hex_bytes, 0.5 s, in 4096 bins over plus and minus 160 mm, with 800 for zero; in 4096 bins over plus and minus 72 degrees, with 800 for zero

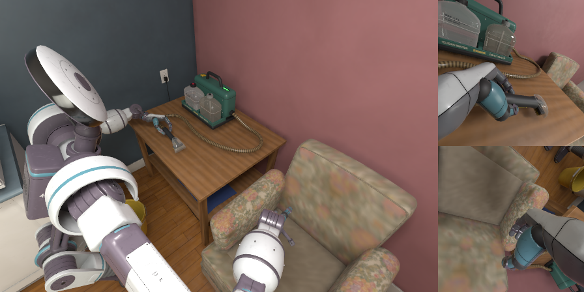R 298 946 561, 69 30 66, -50 86 12, 62, tips 21 17 154, 29 99 155, 6 100 155. L -360 1012 1236, 52 57 -64, -77 -2 -64, 25, tips 22 -32 153, 29 -80 154, 5 -75 154. Base. Camera 1797, 0 68 73, 100 0 0

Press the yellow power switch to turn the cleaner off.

8008008008008008007958008008008008008008008008006B87E88F47DA80581FEA0800800800800800800800800800800800800
